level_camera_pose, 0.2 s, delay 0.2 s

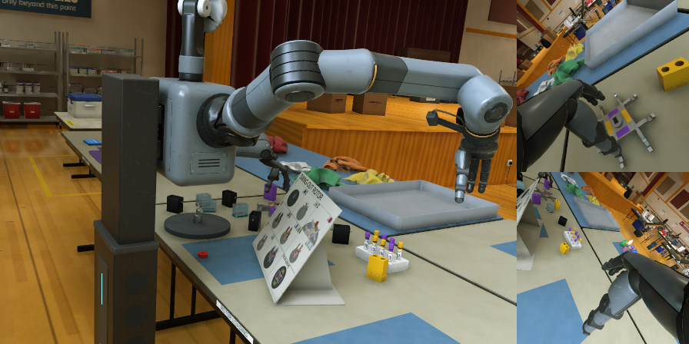R 451 243 1011, -1 100 0, 45 1 89, 96, tips 17 -13 122, 29 106 123, 6 107 125, -18 107 121. L 116 522 1980, -1 100 -2, -74 -2 -67, 90, tips 17 6 124, 28 -99 125, 6 -100 125, -13 -40 67. Base. Camera 1425, 2 23 97, 100 -8 0
R613561503499600500545501589096t500500500i500500500m500500500r500500500 L529631745499600498426498433090t500500500i500500500m500500500r500500500 B500500500

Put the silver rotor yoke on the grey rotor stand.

L533640749500600499427499432090t500500501
